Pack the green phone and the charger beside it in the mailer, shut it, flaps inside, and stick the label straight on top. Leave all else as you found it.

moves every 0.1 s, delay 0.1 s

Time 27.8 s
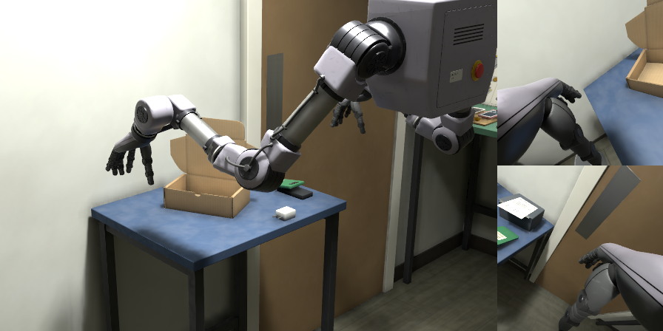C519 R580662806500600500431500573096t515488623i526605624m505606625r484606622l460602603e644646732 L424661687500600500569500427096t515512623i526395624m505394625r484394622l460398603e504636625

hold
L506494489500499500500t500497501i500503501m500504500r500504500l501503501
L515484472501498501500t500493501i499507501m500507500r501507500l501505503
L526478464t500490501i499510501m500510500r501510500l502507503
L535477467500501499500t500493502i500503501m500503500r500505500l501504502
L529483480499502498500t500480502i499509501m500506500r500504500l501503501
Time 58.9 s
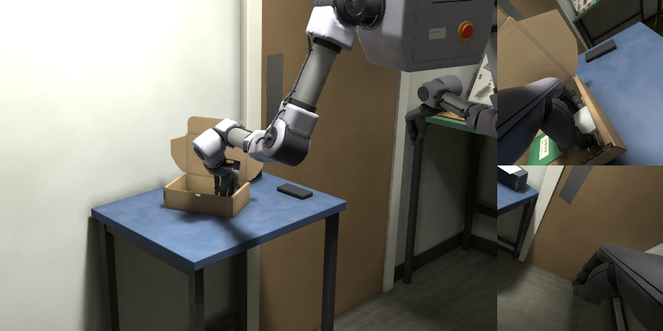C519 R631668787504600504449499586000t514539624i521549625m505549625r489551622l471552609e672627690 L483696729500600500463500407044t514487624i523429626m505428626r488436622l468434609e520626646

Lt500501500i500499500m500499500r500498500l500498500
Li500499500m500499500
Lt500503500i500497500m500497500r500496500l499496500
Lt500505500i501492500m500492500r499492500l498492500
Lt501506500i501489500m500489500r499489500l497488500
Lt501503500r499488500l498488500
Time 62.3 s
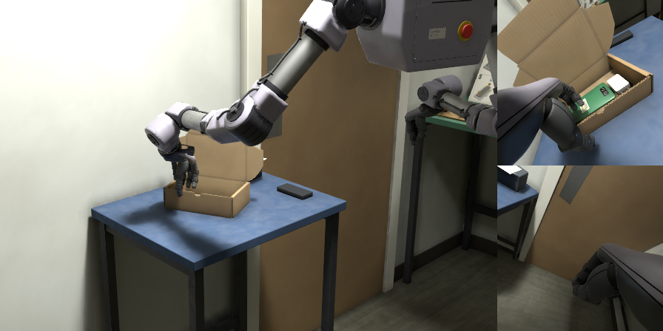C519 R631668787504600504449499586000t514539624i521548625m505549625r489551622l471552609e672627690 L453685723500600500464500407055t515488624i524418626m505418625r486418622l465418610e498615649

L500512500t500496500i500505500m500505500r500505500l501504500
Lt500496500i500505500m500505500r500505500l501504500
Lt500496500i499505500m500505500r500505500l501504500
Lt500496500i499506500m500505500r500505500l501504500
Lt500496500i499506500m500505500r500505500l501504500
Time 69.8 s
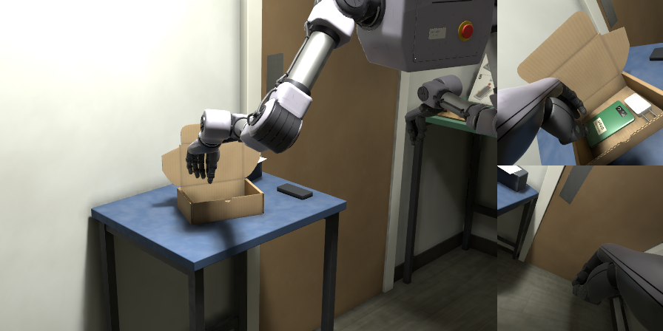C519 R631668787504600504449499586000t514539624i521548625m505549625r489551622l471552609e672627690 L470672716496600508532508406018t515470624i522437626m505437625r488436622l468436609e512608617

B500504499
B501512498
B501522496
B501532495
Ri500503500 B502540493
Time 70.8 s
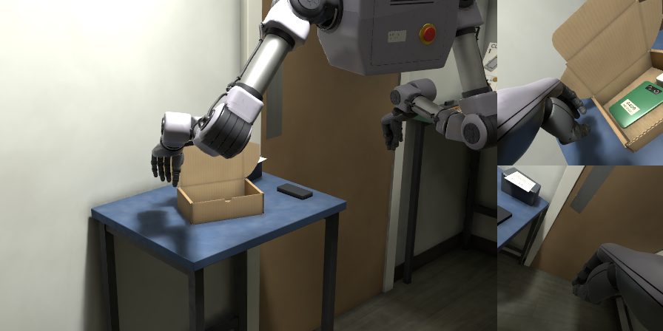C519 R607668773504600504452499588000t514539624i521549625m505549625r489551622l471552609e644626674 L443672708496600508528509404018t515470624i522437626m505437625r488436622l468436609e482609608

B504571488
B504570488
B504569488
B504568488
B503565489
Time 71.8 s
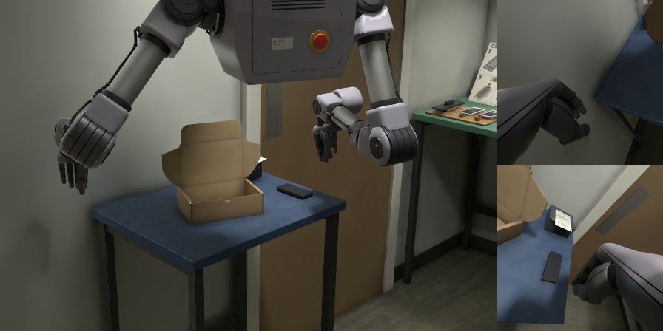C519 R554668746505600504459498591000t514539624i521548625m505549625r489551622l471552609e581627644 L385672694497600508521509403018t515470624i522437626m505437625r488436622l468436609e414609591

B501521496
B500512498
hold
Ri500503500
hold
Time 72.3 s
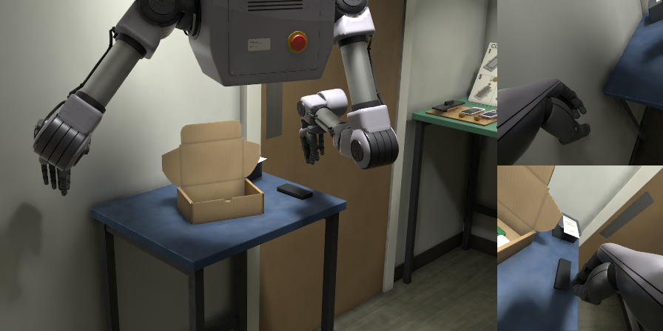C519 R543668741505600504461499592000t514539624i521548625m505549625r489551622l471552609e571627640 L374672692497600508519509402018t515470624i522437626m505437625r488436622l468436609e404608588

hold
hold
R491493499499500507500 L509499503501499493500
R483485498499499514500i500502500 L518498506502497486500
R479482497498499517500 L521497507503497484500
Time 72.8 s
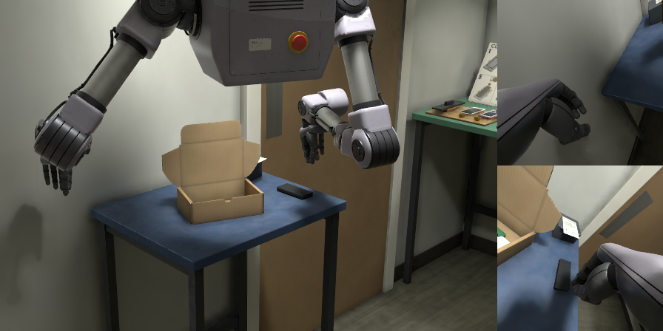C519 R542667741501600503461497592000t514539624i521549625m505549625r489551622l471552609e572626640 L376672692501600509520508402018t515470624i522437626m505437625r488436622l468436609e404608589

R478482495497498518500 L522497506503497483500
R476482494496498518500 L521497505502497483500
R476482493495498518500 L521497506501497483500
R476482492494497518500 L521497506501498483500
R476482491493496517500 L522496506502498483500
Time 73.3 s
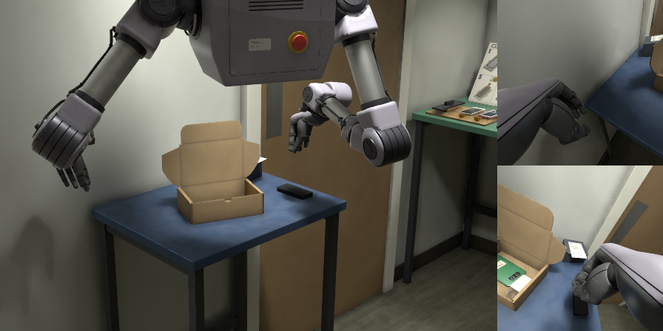C519 R529657738470595497460490591000t514539624i521548625m505549625r489551622l471552609e579625641 L388671696530594513528505404018t515470624i522437626m505437625r488436622l468436609e403608589

R476482490493496516500 L521496505502497483500
R476482489492496517500 L520496506501497483500
R477484488492496516500 L519497506501498483500
R477483489491495515500 L521497506501498483500
R477484489491495515500 L519496506502498483500
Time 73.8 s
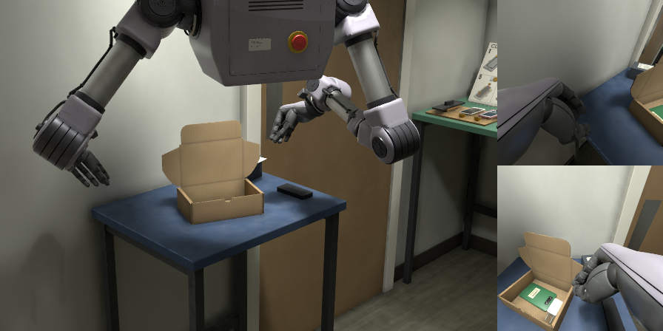C519 R516648732445581482457490590000t514539624i521548625m505549625r489551622l471552609e584624644 L401668699557580518533498406018t515470624i522437626m505437625r488436622l468436609e403609591

R479484489490495515500 L518496507502498483500
R479485489490494515500i500503500 L517497508502498483500
R479485491490494514500 L517498508503498483500
R480486492489494514500 L516498510504498483500
R481486493489494514500 L515498511504498484500
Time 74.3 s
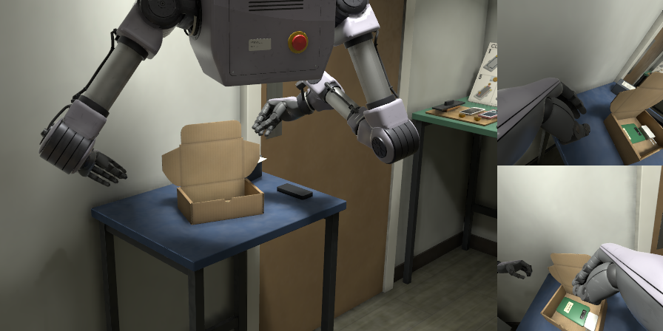C519 R503638726429560464450493586000t514539624i521549625m505549625r489551622l471552609e584626649 L412666703578558523535491407018t515470624i522437626m505437625r488436622l468436609e405613594

R480487495490494514500 L514498513505498484500
R480487497490494514500i500502500 L513499514506498484500
R480487500490493514500 L513501515507497485500
R481487502491493514500 L513502518508496486500
R481488505491494514500 L513503520509496487500
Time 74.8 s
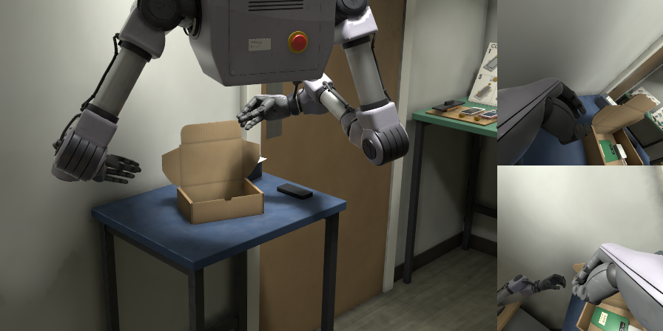C519 R492630722422532446442495581000t514539624i521549625m505549625r489551622l471552609e579629656 L420664710590530531536490407018t515470624i522437626m505437625r488436622l468436609e411620601

R480488506492494514500 L513505521510495488500
R479487509493494515500 L516506524511494489500
R479486510493494515500 L517507524511494490500
R478485512494494515500 L511505516507496494500
R479485512495494514500
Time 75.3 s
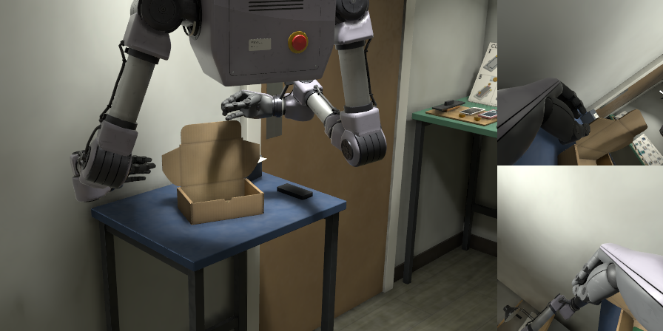C519 R483623725424505435435491575000t514539624i521548625m505549625r489551622l471552609e567633664 L427666721591505542542498409018t515470624i522437626m505437625r488436622l468436609e422629614

R485491508497496509500 L499500499
R495497503499499503500
hold
hold
Ri500503500
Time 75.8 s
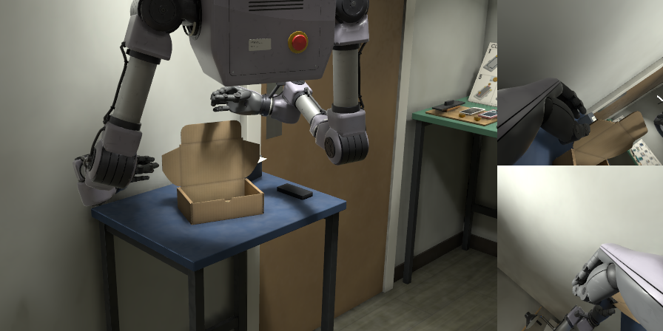C519 R476617729429489430432484572000t514539624i521548625m505549625r489551622l471552609e559635670 L429666724590500544544500410018t515470624i522437626m505437625r488436622l468436609e423629615

hold
hold
R500510500 L499500500t500497500i500504500m500503500r500503500l500502500
R499520500 Lt500496500i499506500m500505500r500505500l501504500
R500520498i500502500 L499501500t500496500
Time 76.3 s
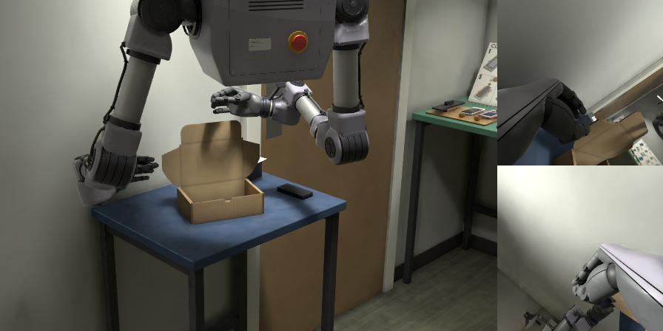C519 R476619729429490430432484572000t514539624i521549625m505549625r489551622l471552609e559635670 L429666724590500544544500410017t515470624i522437626m505437625r488437622l468436609e423629615

R502515495 Lt500496500i499506499m500505500r500505500l501504500
R504509491500499500500 Li499506499m500505500r500505500l501504500
R505505488 Lt500497500i500505500m500505500r500505500
R505503487 Lt500497500i500504500m500505500r500505500l501504500
R505503487 Lt500497500i500503500m500504500r500504500l501504500
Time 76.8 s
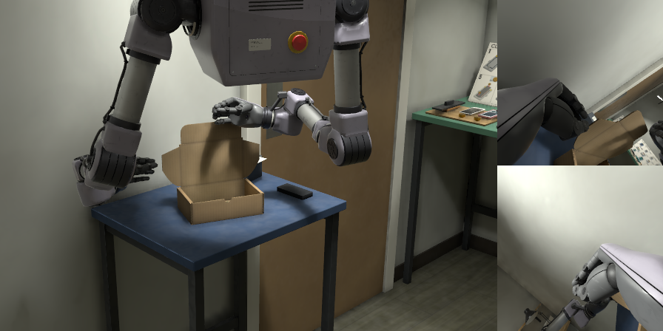C519 R477626725429489430432484571000t514539624i521548625m505549625r489551622l471552609e560634667 L428667724590500544544500410003t515464624i521447625m505445625r489445622l470442609e423629615

R505503487 Lt500496500r500503500l501504500
R505504488 Lt500496500l501503500
R504509490 Lt500496500
R503514493 Lt500496499i500503499m500501500
R502519495 Lt502485494i499509497m500505498
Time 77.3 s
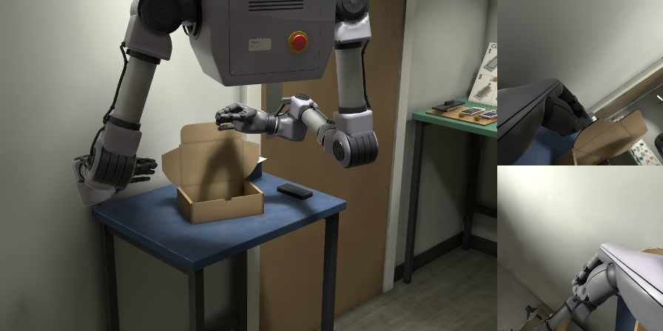C519 R479629718429489430432484571000t514539624i521548625m505549625r489551622l471552609e563633661 L429667724590500544544500410000t515460625i521448625m505449625r489449622l471448609e423629615

R501522497 Lt501491497i499506498m500503499
R500524499 Lt500497499i500503499m500501500
R499524502
R499524504
R498521505i500503500
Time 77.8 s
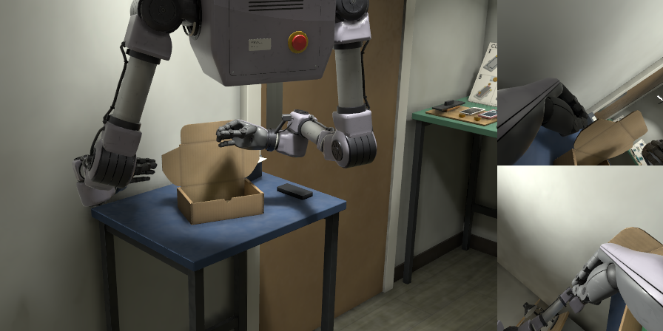C519 R480642718430489430432484571000t514539624i521548625m505549625r489551622l471552609e563634662 L429666724590500544544500410000t515459624i521449626m505450626r489449622l471448609e423629615

R499512504 Lt500497499
R500503501
R501489496
R502477493
R503470492i500502500 Lt501496499
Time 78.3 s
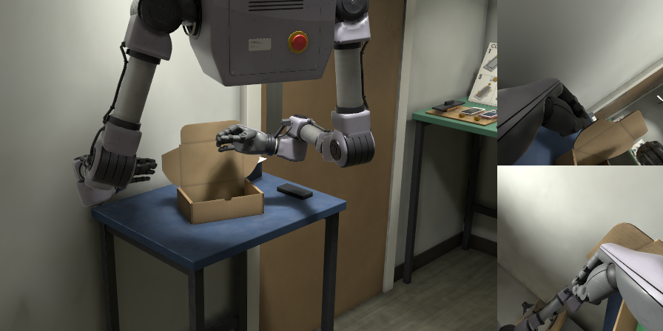C519 R480643718430489430432484571000t514539624i521549625m505549625r489551622l471552609e562634664 L429666724590500544544500410000t515459624i521449626m505450625r489449622l471448609e423629615

R503469495
R505469500500501500500
R508474508499503500500
R517487521499505498500 Lt500497499
R525500533498508497500
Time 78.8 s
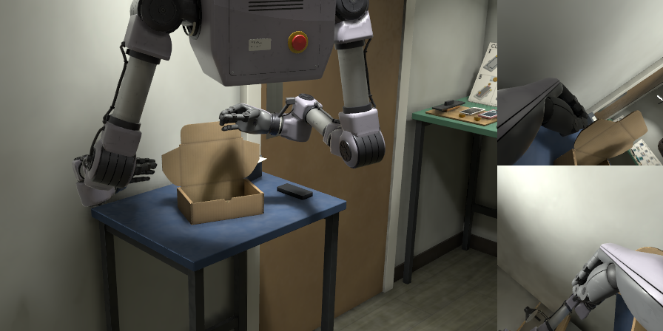C519 R483628719427490432434485573000t514539624i521548625m505549625r489551622l471552609e567633660 L428666724590500544544500410000t515459624i521449626m505450626r489449622l471448609e423629615

R530507539498509497500
R530510538498510497500
R530514536498510497500
R530518533498509497500 Lt501496499
R530522531498509497500
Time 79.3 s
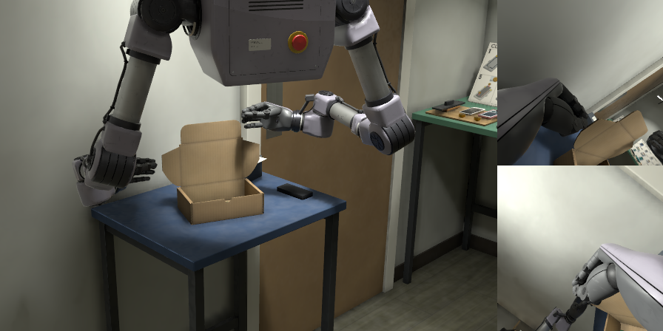C519 R498633739417493445446491584000t514539624i521548625m505549625r489551622l471552609e588627673 L428666724590501544544500410000t515459624i521449626m505450625r489449622l471448609e423629615

R530525529498509497500
R530528527499509497500
R526530524499509497500i500503500
R516534518498509497500 Lt500497499
R507539512498509497500
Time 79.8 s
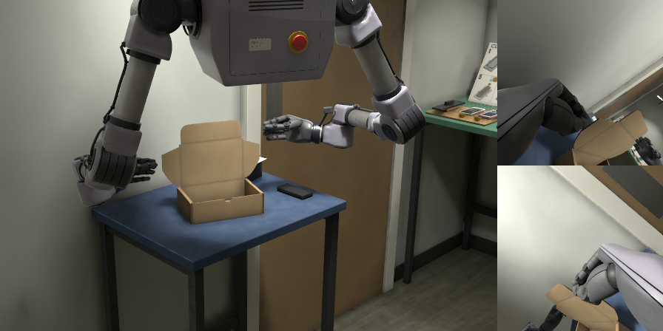C519 R512646753409496458458496591000t514539624i521549625m505549625r489551622l471552609e596623681 L429666724590500544544500410000t515459624i521449626m505450626r489449622l471448609e423629615

R499545506498509497500
R493545503499508497500i500502500
R494528500499505498500
R497510500
Lt501496499
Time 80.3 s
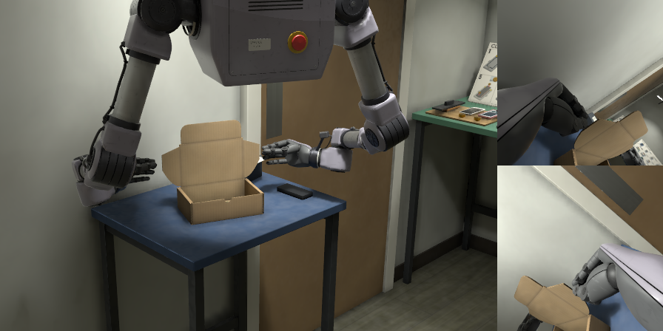C519 R512666757404499472472500596000t514539624i521549625m505549625r489551622l471552609e586627681 L428666724590501544544500410000t515459624i521449626m505450626r489449622l471448609e423629615

hold
hold
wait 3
Lt500497498
Ri500503500
Lt500497499
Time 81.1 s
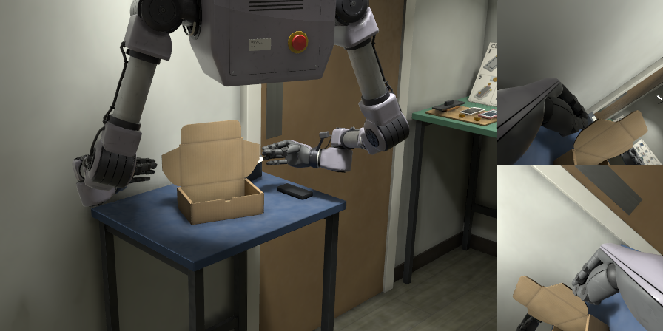C519 R512667757404499472472500596000t514539624i521549625m505549625r489551622l471552609e586628681 L429666724590500544544500410000t515459624i521449626m505450626r489449622l471448609e423629615

R502488496
R504468488
R504453481i500502500 Lt501496499
R500447481501498501500 L501500500
R493448486501495502500
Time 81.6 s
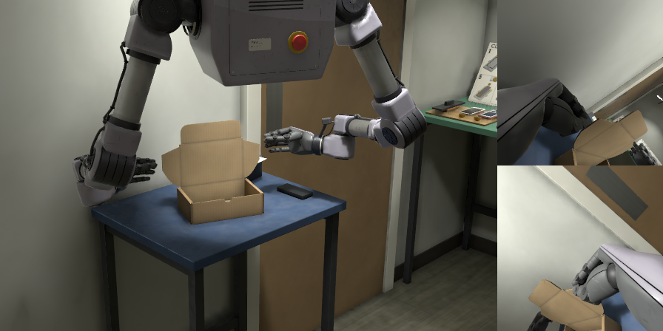C519 R513652751404500471471500596000t514539624i521549625m505549625r489551622l471552609e595624675 L429667724590500544544500410000t515459624i521449625m505450625r489449622l471448609e423629615

R487449491501491504500
R482451493502489505500
R477453494503487505500
R473461492502487505500
R468469489502487505500
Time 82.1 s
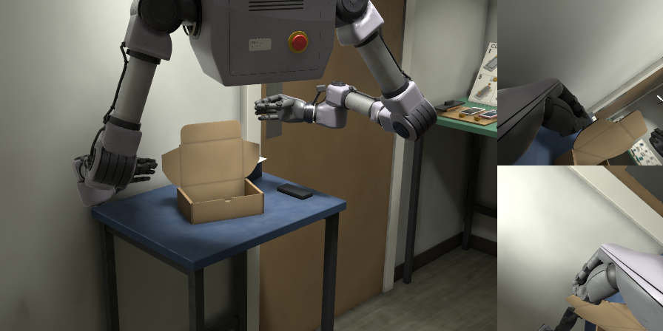C519 R504626746411495454454494589000t514539624i521548625m505549625r489551622l471552609e601619677 L429666724590500544544500410000t515459624i521449625m505450625r489449622l471448609e423629615

R464481484502488505500
R459490480502489504500i500503500
R456496477502489504500i500503500
R455499475502489504500
R462504479502491503500
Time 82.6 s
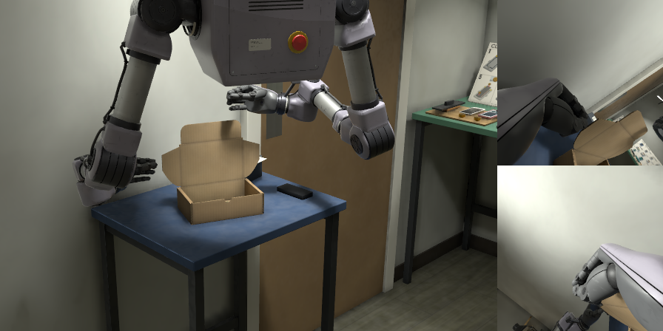C519 R484618736424490436437487577000t514539624i521549625m505549625r489551622l471552609e576632675 L429666724590500544544500410000t515459624i521449625m505450625r489449622l471448609e423629615

R473510485502493502500
R486515491501496501500i500502500
R497515495
R502512493
R505507490
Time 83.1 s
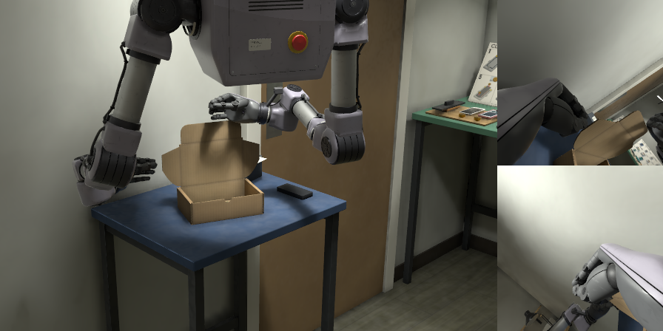C519 R474624729430489430431484571000t514539624i521549625m505549625r489551622l471552609e557635671 L429666724590500544544500410000t515459624i521449625m505450625r489449622l471448609e423629615

R505504488
R506505488
R506506487
R506507487
R506509488
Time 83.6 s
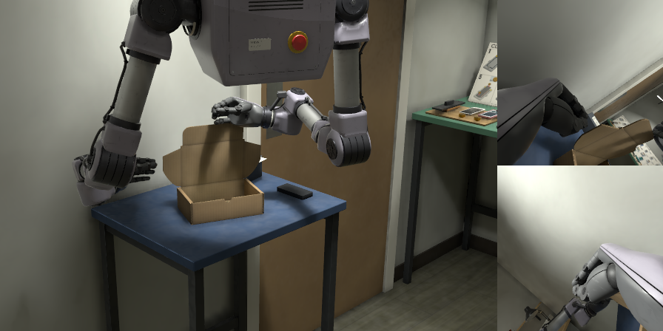C519 R477626722430491429431483571000t514539624i521549625m505549625r489551622l471552609e560634665 L428666724590500544544500410000t515459624i521449625m505450625r489449622l471448609e423629615

R506511489
R505512491
hold
hold
hold
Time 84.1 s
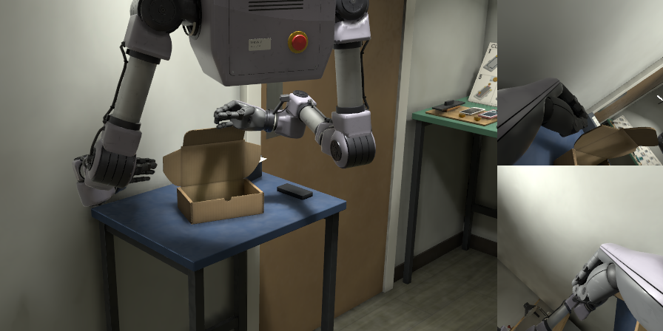C519 R478627718430493429431482570000t514539624i521549625m505549625r489551622l471552609e562634661 L428666724590500544544500410000t515459624i521449625m505450625r489449622l471448609e423629615

hold
hold
hold
Ri500503500
hold
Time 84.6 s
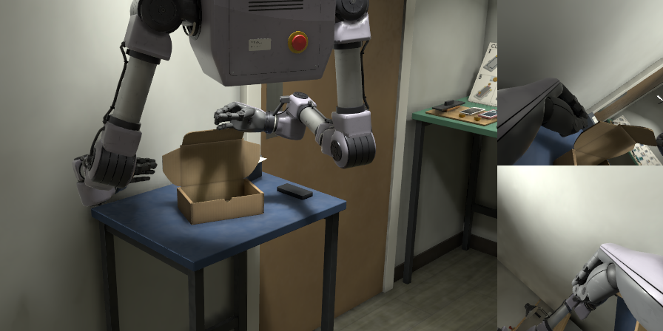C519 R478628718430492429431482570000t514539624i521549625m505549625r489551622l471552609e562634661 L429666724590500544544500410000t515459624i521449625m505450625r489449622l471448609e423629615

hold
hold
Ri500502500
hold
R501508499 Li500502499
R502516497
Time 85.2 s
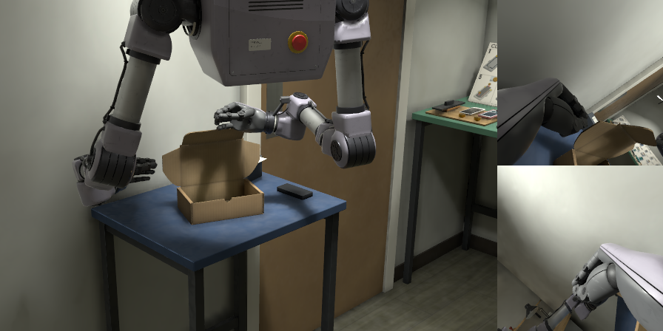C519 R478628718430491429431483571000t514539624i521549625m505549625r489551622l471552609e562634661 L429666724590500544544500410000t515459624i521449625m505450625r489449622l471448609e423629615

R502521497
R502523498
R501523500
R500523502 Li500503499
R499522504
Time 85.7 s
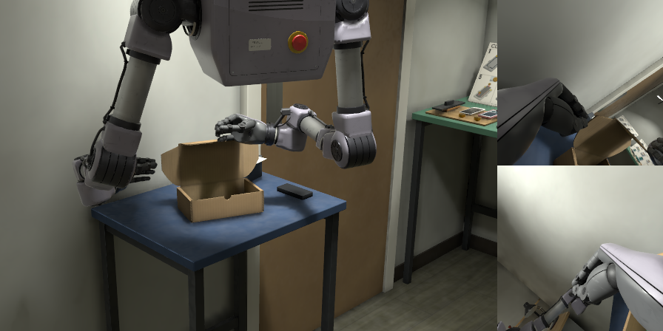C519 R479637717430490430431483571000t514539624i521549625m505549625r489551622l471552609e562634661 L429666724590500544544500410000t515459624i521448625m505450625r489449622l471448609e423629615

R498520506
R498516505
hold
R501496499i500503500
R503483495
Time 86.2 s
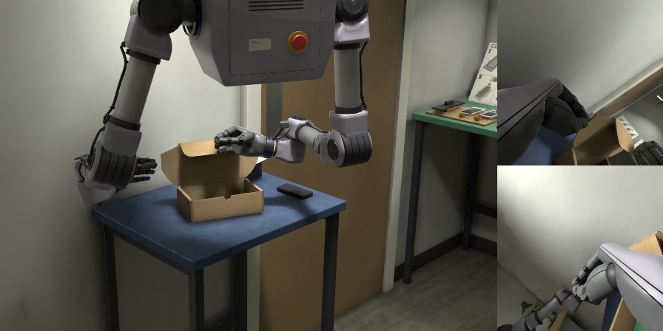C519 R478646719430489430432484571000t514539624i521549625m505549625r489551622l471552609e560634664 L429666724590500544544500410000t515459624i521449625m505450625r489449622l471448609e423629615

R503473493
R503468493
R505467497i500502500
R510470502
R521477509
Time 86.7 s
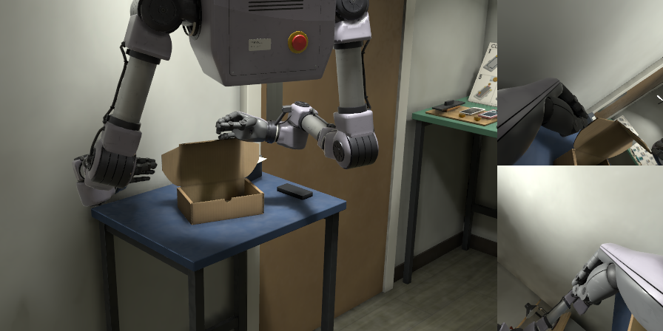C519 R480634716430489430432484571000t514539624i521549625m505549625r489551622l471552609e564633659 L429666724590500544544500410000t515459624i521449625m505450625r489449622l471448609e423629615

R535487517500500500500
R541498522499502500500
R540508525499504499500
R535519525498507498500
R530529526498509497500
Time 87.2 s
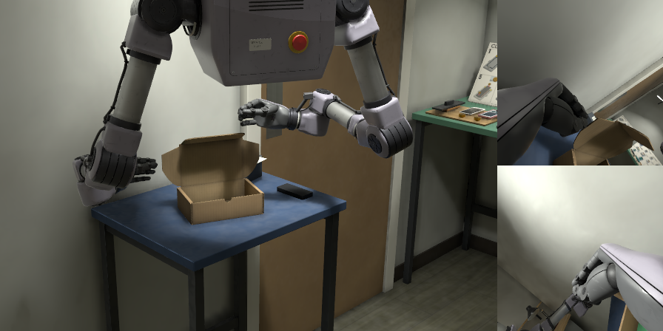C519 R497627725428490432433485573000t514539624i521549625m505549625r489551622l471552609e588627670 L429666724590500544544500410000t515459624i521449625m505450625r489449622l471448609e423629615

R527535525498510497500
R526536526498511497500
R526537526498511496500
R526537526498511495500
R521537526498512495500i500503500
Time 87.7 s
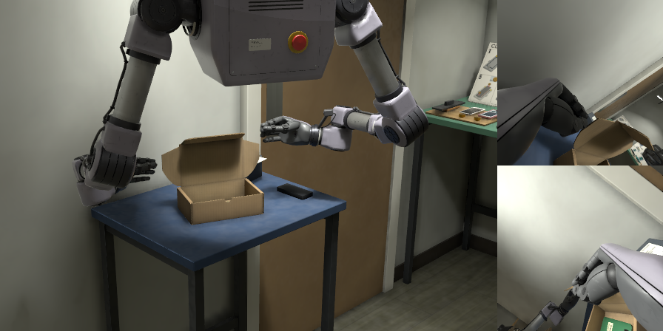C519 R511645739416493447447492584000t514539624i521549625m505549625r489551622l471552609e596623676 L429666724590500544544500410000t515459624i521449625m505450625r489449622l471448609e423629615

R512535526498512496500
R498533527498512496500
R484532528498513495500
R481525522498511496500i500502500
R489511510
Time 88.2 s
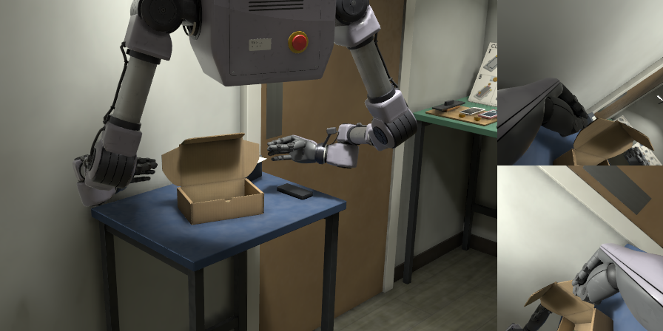C519 R514664755406498467467498594000t514539624i521549625m505549625r489551622l471552609e589626681 L429666724590500544544500410000t515459624i521449625m505450625r489449622l471448609e423629615

hold
R501500500
R500500499500500499500
hold
hold
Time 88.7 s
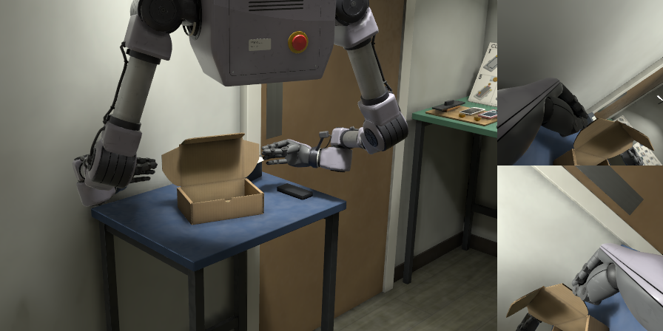C519 R511666758404500471471500596000t514539624i521549625m505549625r489551622l471552609e586628682 L429666724590500544544500410000t515459624i521449625m505450625r489449622l471448609e423629615

hold
hold
hold
R492500499 L507500504500499499500
R485500498 L513500507
R485500495500501500500i500503500 L514500504500498500500
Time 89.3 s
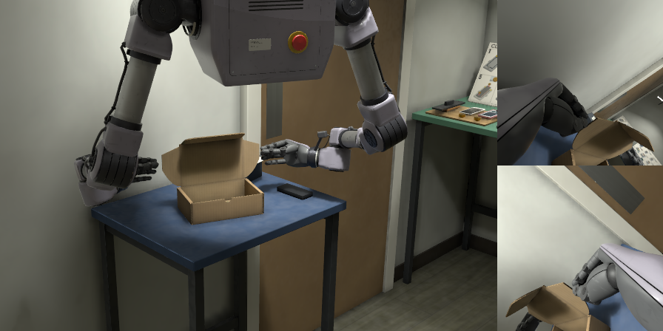C519 R509666757404500471471500596000t514539624i521549625m505549625r489551622l471552609e585628681 L430666725589500545545500411000t515459624i521449625m505450625r489449622l471448609e424630615

R492500493500502500500 L510500499500497501500
R496500489500503500500t501506498i500497498m500497499r500496500l501496500 L510500494500497500500t501492497i499508497m500504498r500504500l501504500
R497499486500505500500 L511500492500495500500t503479491i499516494m500508496
R498500481500510501500i500495498 L514500488500490500500t504475487i498520492m500510495
R498501477500515501500t501506499 L517501484501485500500t503480491i499516493m500508496
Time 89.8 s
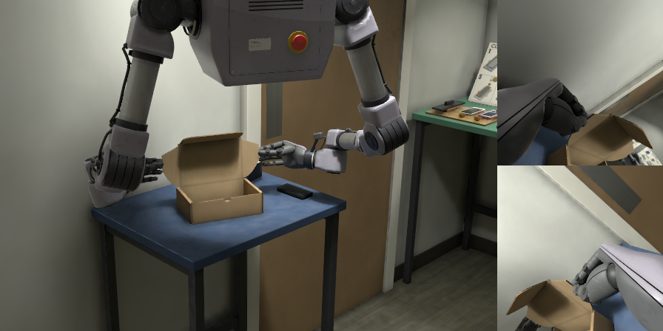C519 R508666753403500477477500597000t514540623i521548625m505549625r489547622l472549610e585628676 L434666723586501551551500414000t515455623i521448626m505450625r489452622l472451609e428630611

R498501475500517500500 L519501484501483499500t502485494i499513495m500506497
R496501477500517500500 L519501486500483499500t502491496i499509496m500504498
R493501479500516500500t502508498 L520501490499484500500t501496499i499506498m500502499
R490500480500513500500i500496498 L522501493499487500500t501497499
R485499483500508500500 L522500498500493500500t501496499
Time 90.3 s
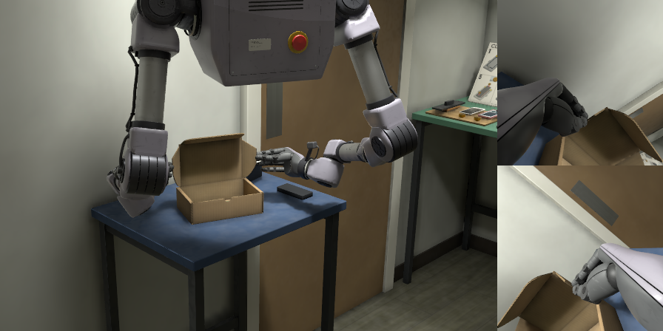C519 R506667743400500506506500600000t514539624i520548625m505549625r489547622l472548609e586627656 L443666717568500574574500432000t515457623i521448626m505450625r489453622l472452609e443628598

R482499487 L522499502
R480499493500498501500 L519499508501501500500
R481499498500496500500t502509498i500498499m500500499r500502500l500501500 L517499511500503500500
R488499500t502510497i500499499r500504500l499504500 L510499509500503500500t501494498i500505498m500501499r500496500l499496500
R498500501500498500500t502511497i500498499m500500499 L501499503500503500500t501493498
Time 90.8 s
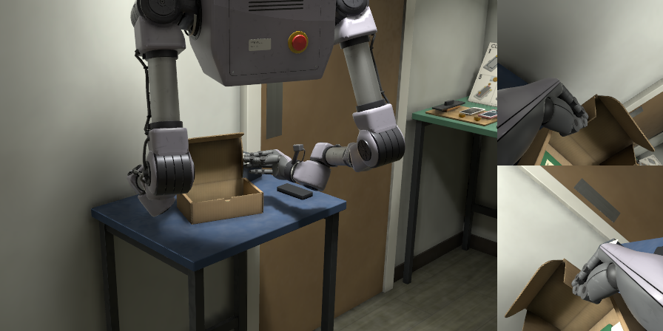C519 R497666738400500508508500600000t514539624i520547624m505549624r489547622l472549609e576628648 L453666720566500575575500434000t515458624i521449626m505451625r489453622l472452609e456628599

R512500506500493500500t503512496m500499499 L486500496500507500500t501491497i500506497m500501499
R523499513500486500500t503512496i500496498m500498499 L473500493500513500500t501491497i499507497m500502499
R525499519500482500500t503513496 L468500496500517500500t502490496
R520500520500482500500t503514495i500495498m500497499 L472500501500518500500t502489496i499509497
R509501519499482500500t503515495 L480500508500518500500t502488495m500504498
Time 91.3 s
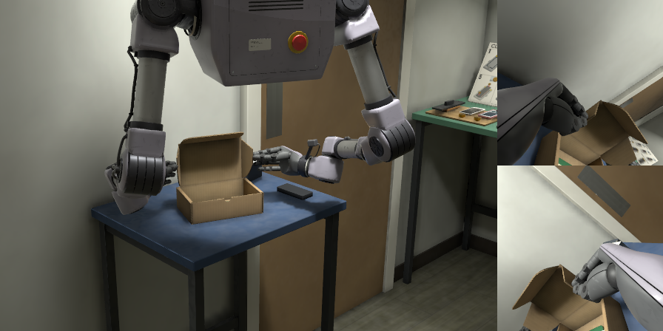C519 R505666743401500487487500599000t513541624i520548625m505550625r489551622l471552609e585628659 L443666717580500559559500420000t515456623i521448626m505450625r489449622l471448609e441629600

R500501518499482500500 L487501514499518499500t502488495i499510496
R494501519499482500500 L490501518498518499500t502487495i499511496
R493501520499482499500t504515494i499491496m500495498r500496500l501496500 L491501520498518500500t502486494i499511495
R493501518499482499500t503511496i500495498m500496499r500498500l500498500 L492501519499518500500t503485494i499512495m500505498
R494501517498483499500t502503499i500498499m500498500r500497500l501498500 L493501517499517500500t502492497i499507497m500503499
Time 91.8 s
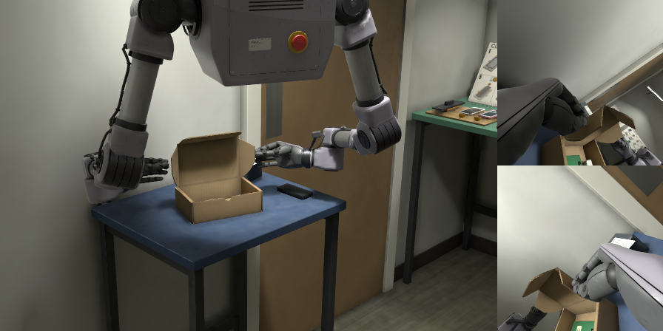C519 R505667752411499455455502589000t513541624i520548625m505549625r489549622l471551610e581629681 L437666724595499530530498405000t514456623i521449626m505450625r489449622l471448609e427631617

R496500511499489500500t502501499i500502500m500501500r500503500l500502500 L495501511499511500500t501500500i500503499m500501500
Rt501502499i500500499m500500499 Lt501501500i500503499
Rt501503499 Lt500500499i500503499m500500499
Lt500499499
hold
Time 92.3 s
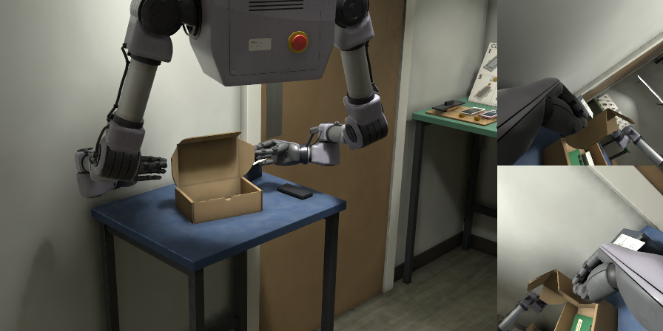C519 R504667754417499444444503583000t514541624i521551625m505550625r489551622l471552610e575629693 L436667727598499517517496402000t515458623i521448626m505450625r489449622l471448609e423631630

hold
Lm500501500
hold
hold
R493500503500498500500t501502500i500499500m500501500r500501500l500501500 L502500500500498500500t501500500i500501500m500499500r500499500l500499500
R486500505500496500500t501497500i500504500m500505500r500505500l499505500 L505500501500496500500t500505500i500496500m500495500r500495500l499495501
